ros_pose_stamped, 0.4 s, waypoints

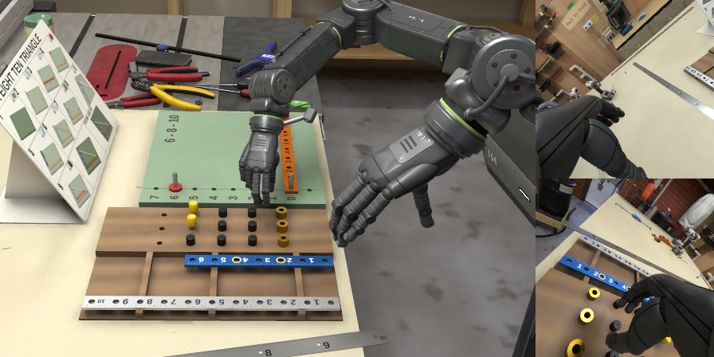R 497 -191 91, -6 5 -100, 45 89 2, 36, tips 13 15 105, 20 63 106, 5 63 105, -8 34 56, -18 32 50. L 471 319 393, 0 0 -100, -100 0 0, 81, tips 13 10 103, 18 -89 104, 3 -90 105, -11 -90 102, -24 -88 86. Base. Camera 710 879 829, -16 -82 -54, -98 17 3
right_pose: {position: {x: 0.4971, y: -0.1912, z: 0.0909}, orientation: {x: -0.232, y: -0.972, z: -0.017, w: 0.035}}
right_gripper: {position: 0.0356}
right_thumb: {thumb_x: 0.0128, thumb_y: 0.0149, thumb_z: 0.1047}
right_index: {index_x: 0.0197, index_y: 0.0630, index_z: 0.1057}
right_middle: {middle_x: 0.0052, middle_y: 0.0631, middle_z: 0.1049}
right_ring: {ring_x: -0.0079, ring_y: 0.0337, ring_z: 0.0557}
right_little: {little_x: -0.0176, little_y: 0.0323, little_z: 0.0502}
left_pose: {position: {x: 0.4712, y: 0.3186, z: 0.3935}, orientation: {x: 0.707, y: -0.707, z: -0.001, w: 0.001}}
left_gripper: {position: 0.0806}
left_thumb: {thumb_x: 0.0126, thumb_y: 0.0104, thumb_z: 0.1033}
left_index: {index_x: 0.0177, index_y: -0.0891, index_z: 0.1042}
left_middle: {middle_x: 0.0034, middle_y: -0.0895, middle_z: 0.1052}
left_ring: {ring_x: -0.0105, ring_y: -0.0901, ring_z: 0.1021}
left_little: {little_x: -0.0237, little_y: -0.0879, little_z: 0.0857}
base: {forward: 0.0000, left: 0.0000, turn_left: 0.000}

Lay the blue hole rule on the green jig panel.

right_pose: {position: {x: 0.5249, y: -0.0906, z: 0.0758}, orientation: {x: -0.098, y: -0.995, z: -0.012, w: 0.003}}
right_gripper: {position: 0.0354}
right_thumb: {thumb_x: 0.0129, thumb_y: 0.0157, thumb_z: 0.1043}
right_index: {index_x: 0.0197, index_y: 0.0631, index_z: 0.1057}
right_middle: {middle_x: 0.0060, middle_y: 0.0635, middle_z: 0.1054}
right_little: {little_x: -0.0174, little_y: 0.0322, little_z: 0.0502}
left_pose: {position: {x: 0.4712, y: 0.3193, z: 0.3932}, orientation: {x: 0.707, y: -0.707, z: 0.000, w: 0.001}}
base: {forward: 0.0001, left: -0.0001, turn_left: 0.000}
